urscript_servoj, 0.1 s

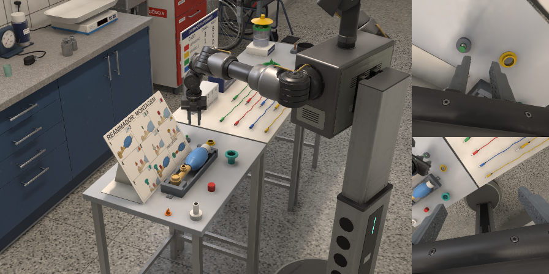R joints 137 -10 -143 51 -84 72 131, 587 -103 530, 0 0 -100, 0 -100 0, 110. L joints 91 4 -128 52 -59 23 96, 651 166 98, -1 0 -100, -73 -68 1, 30. Torso joints 865. Camera -876 1585 1265, 61 -60 -51, -70 -72 0
servoj([2.3832, -0.1816, -2.4931, 0.8856, -1.4601, 1.2520, 2.2876]) # right
rq_move(0) # right
servoj([1.5810, 0.0746, -2.2288, 0.9004, -1.0347, 0.4054, 1.6799]) # left
rq_move(186) # left
set_torso([0.865])

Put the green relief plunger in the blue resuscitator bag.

servoj([2.3833, -0.1803, -2.4927, 0.8867, -1.4607, 1.2519, 2.2871]) # right
servoj([1.4874, 0.0230, -2.2755, 0.6594, -1.0274, 0.4768, 1.4532]) # left
